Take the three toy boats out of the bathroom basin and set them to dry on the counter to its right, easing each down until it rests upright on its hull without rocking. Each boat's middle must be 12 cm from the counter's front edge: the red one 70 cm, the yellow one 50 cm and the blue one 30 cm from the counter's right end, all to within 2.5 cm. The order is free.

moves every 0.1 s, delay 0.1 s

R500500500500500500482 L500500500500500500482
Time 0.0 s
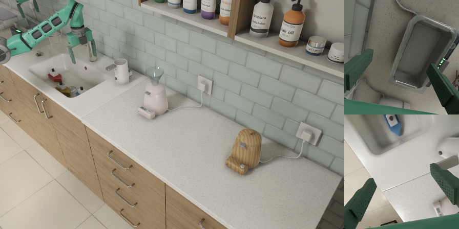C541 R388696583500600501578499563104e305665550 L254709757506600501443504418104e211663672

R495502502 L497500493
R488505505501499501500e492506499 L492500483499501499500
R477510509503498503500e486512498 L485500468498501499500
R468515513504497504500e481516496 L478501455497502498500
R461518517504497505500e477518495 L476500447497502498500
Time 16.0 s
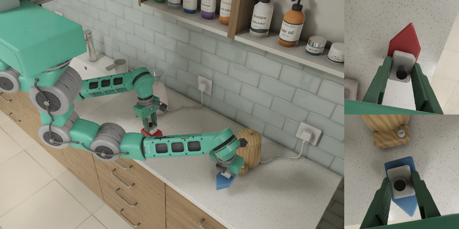C541 R554728428522593528578501438035e446682425 L477730487511599490434500424035e376681502

R513528488 L499518500
R503525497 L500510500
R500516500 L499508501
R501509500 L500505500
R500507500 L500505500
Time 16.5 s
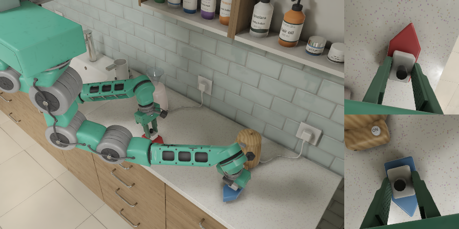C541 R560738423524593527576500435035e452683423 L477738486512599489435500424035e376683502

R500507500 L500505500
R500506500 L500505500
hold
L500503500
hold
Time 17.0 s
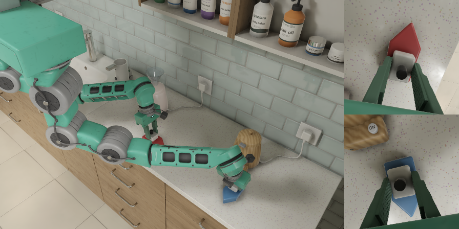C541 R560740423524593527576500435035e452683423 L477739486512599490435500424035e376684502

R499502501
hold
L499502500
R499501501 L499501500
R499501501500500500517 L499501500500500500517
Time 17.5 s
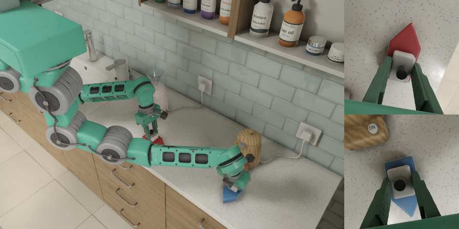C541 R560740423524593527576499435035e452684423 L477739486512599490435500424035e376684502

hold
hold
hold
hold
R500500500
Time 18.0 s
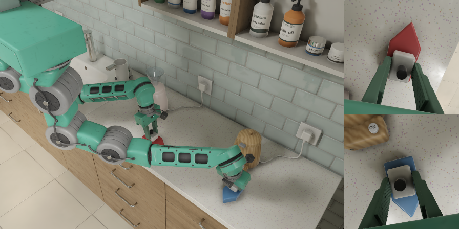C541 R560740423524593527576500435041e451684423 L477739486512599490435500424040e376684502

hold
hold
R500493500 L500494500
R500481499 L500484500
R499466501500500500534e501494500 L500470501500500500534
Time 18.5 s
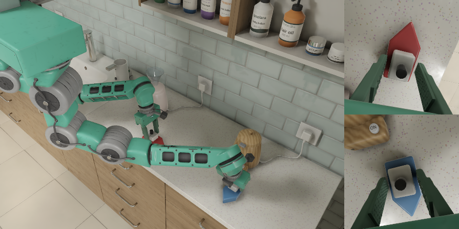C541 R559739423524593527576500435052e451683423 L477738486512599490435500424052e376684502

R496454504500499500500 L498459504500499500500
R485457514500495500500 L488461512500497500500
R469474528500491501500 L474475525500494499500
R455492539500488501500 L462491534500492499500
R449500544501487501500 L457498539500491499500
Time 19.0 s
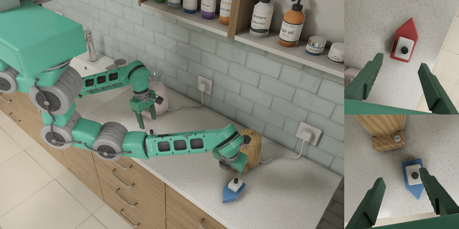C541 R552722430522593528580499441068e448681424 L471723492514599490439501421070e372682504

R450501544501486501500 L458500539500491499500
R452500543500486501500e462507509 L460500539500491499500
R451501543500486501500e462507507 L459501539500491499500
R450501544501486501500e462506505 L458501540500490499500
R450501544501486501500 L458501540499490499500
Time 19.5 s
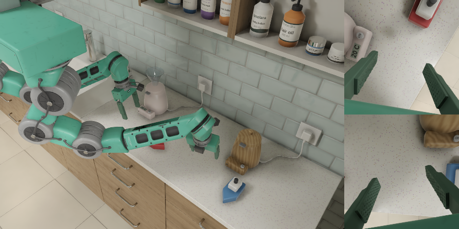C541 R529722450515593533591499460086e429684429 L451723511518598492451502413086e353690509

R451501544500486501500 L459501539500491499500
R450501544500486501500e467505498 L459501540500491499500e477503500
R450501543501487501500e470507496 L458501539500491499500e464502497
R450501543501487501500e472505493 L458501539500490499500e465501495
R450500544501486501500e475500491 L458500539500490498500
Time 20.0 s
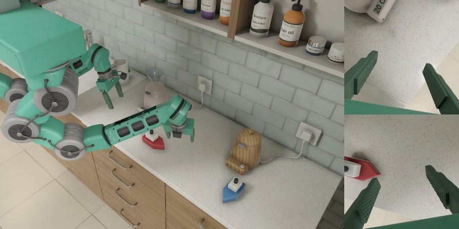C541 R506722471508593535598499480086e412686429 L431723530521598494465502406086e335694510

R449502543500486501500 L458501540500490499500
R451501543500486500500 L459501540500491499500
R450501543500486500500 L458501540500491499500
R450501542501487501500 L458501540500491499500
R451501542501487501500 L459500539500491499500
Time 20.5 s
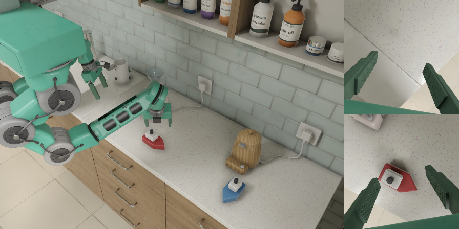C541 R482722491500593536600499503086e402686424 L411723549525597497481502402086e321694505

R451500542501487501500 L459500539500491499500
R451500543500486501500 L459500539500490499500
R450500542500486501500 L458501540500490499500
R451500542501487500500 L459501540500490499500
R451500542501487500500 L459500540500491499500
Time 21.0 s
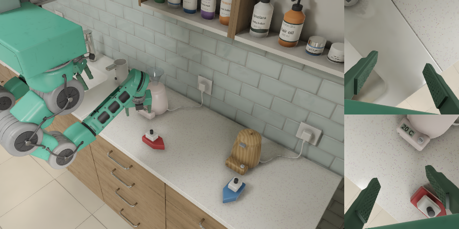C541 R458722511491593535597500525086e404685419 L391723567527596500496501400086e317694498

R451500542501487501500 L459500540500491499500
R451500542500487501500 L459500540500491499500
R452500541500487501500e515494518 L459500539500491499500
R451500541500486500500 L458500539500491499500
R451499542501486501500 L458500540501490499500
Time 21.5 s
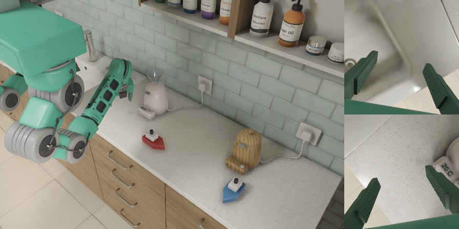C541 R435722530484593532589500545086e411685423 L372722586530595504511500401086e322693499

R451501542501486501500 L458501541500490499500
R453499541501487501500 L460499539500491499500
R454500540501488500500 L461499537500491499500
R461500534501490500500 L467499530501493499500
R471500525500492500500 L476500522500495499500
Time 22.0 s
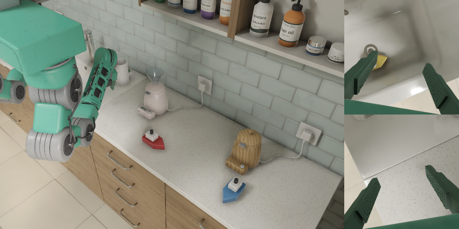C541 R412722550477593528578500563086e415683438 L352722605531595508526500404086e325692509

R482499515500495501500 L486501513500497500500
R492499507 L494500506
R498500502 L498500502
hold
hold
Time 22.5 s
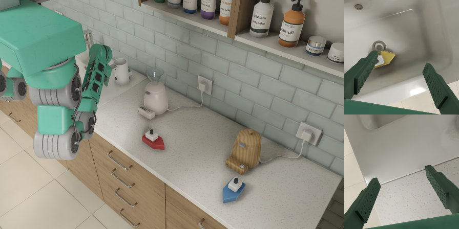C541 R405722555475593527574500568086e415682446 L347723609531595509530500405086e325692514

hold
hold
B500503500
B499512500
B498524500
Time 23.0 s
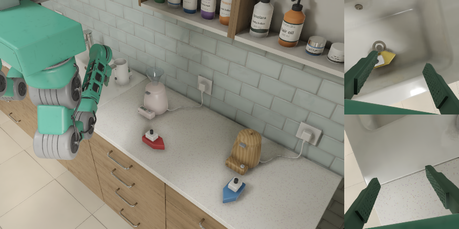C541 R405722556475593527574500568086e415682446 L347723610531595510530500405086e325692514

B497537500
B497547500
B496556501
B495562501
B495566500
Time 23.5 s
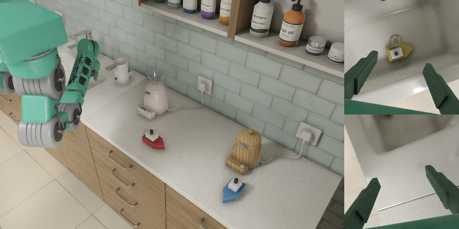C541 R387722569475593527574500568086e399682458 L328723623531595510530500405086e309692526

B495566500
B496563500
B496560501
B496552501
B496543500
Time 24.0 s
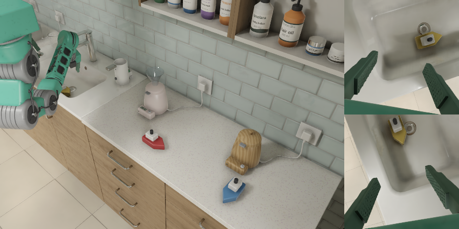C541 R359722590475593527574500568086e372682478 L300722644531595510530500405086e281692546

B498532500
B499520500
B500508500
L502501498
hold
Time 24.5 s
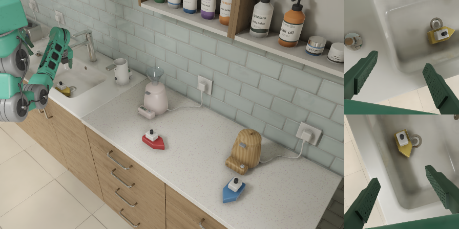C541 R349722597475593527574500568086e360682487 L291722651531595510530500405086e269692555

hold
hold
hold
R499501501
R494506508500499500500
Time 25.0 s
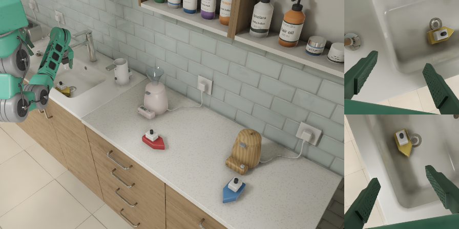C541 R350722597475593527574500568086e360682487 L291723651531595510530500405086e270692555

R489514516501497500500
R482523526501495501500
R478530532502494501500
R477537534502494501500
R479543533502494501500
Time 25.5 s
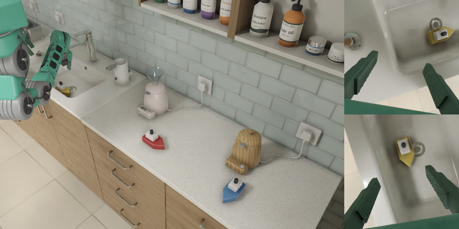C541 R343732607472592526569500572086e359683495 L291722651531595510530500405086e270692554

R484545528
R489545523
R493537516
R496527510
R499514506
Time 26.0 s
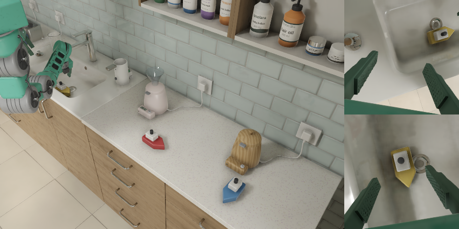C541 R336752618470592525566501575086e358685507 L291722651531595510530500405086e270692554

hold
hold
hold
hold
hold
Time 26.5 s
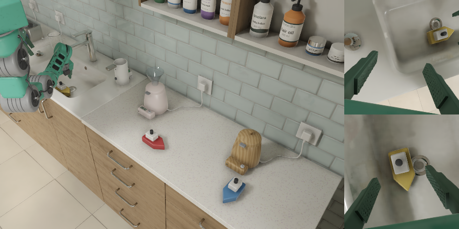C541 R336754619470592526566500575086e358686509 L291723651531595510530500405086e270692555

R499508500
R498517500
R498525499
R499526500
R499525500
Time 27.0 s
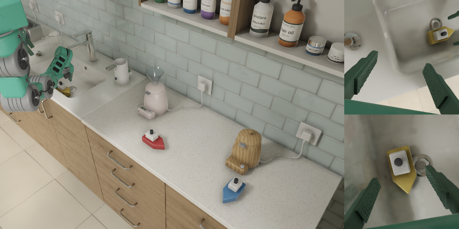C541 R336761619470592526566500575086e358687509 L291722651531595510530500405086e270692555

R499524500
R499522500
R500522500
R501520500
R501517500
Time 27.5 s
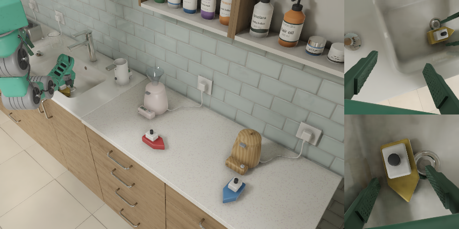C541 R335772619470592526566500575086e358688511 L291723651531595510530500405086e270692555

hold
R500504500
hold
R500500500500500500469
hold
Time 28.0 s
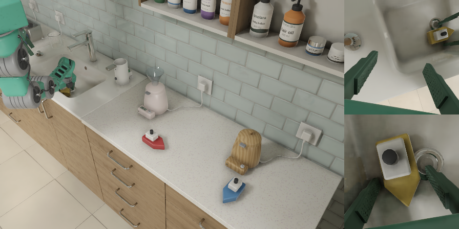C541 R335776619470592526566500575086e358689512 L291722651531595510530500405086e270692555

hold
hold
hold
hold
hold
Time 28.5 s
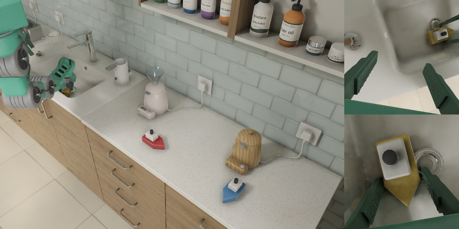C541 R336775619470592526566500575066e358689512 L291722651531595510530500405086e270692555

hold
hold
hold
R500500500500500500494
hold
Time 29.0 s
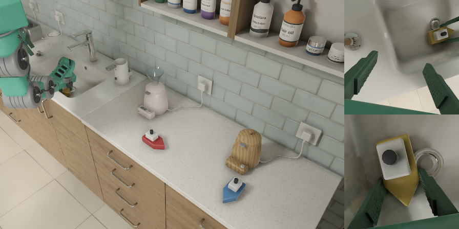C541 R336775619470592526566500575059e358689512 L291722651531595510530500405086e270692555

hold
hold
hold
hold
hold
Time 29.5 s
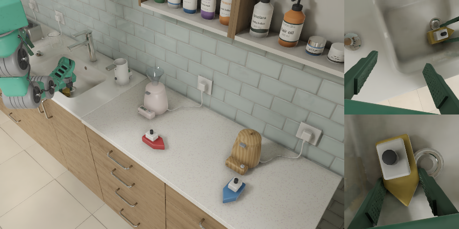C541 R335775619470592526566500575059e358689512 L291722651531595510530500405086e270692555

R499489499
R497476499
R496459498
R496451496
R496444495
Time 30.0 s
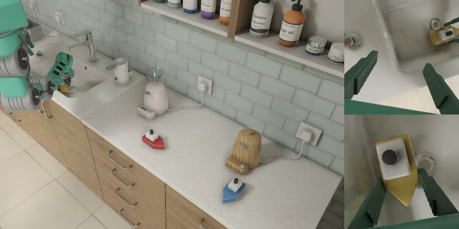C541 R335765618470592527566500575059e357688510 L291722651531595510530500405086e270692555

R497442493
R501442490e501492489
R507445485e502495486
R519457476499501500500e505497479 Le500500499
R530471468
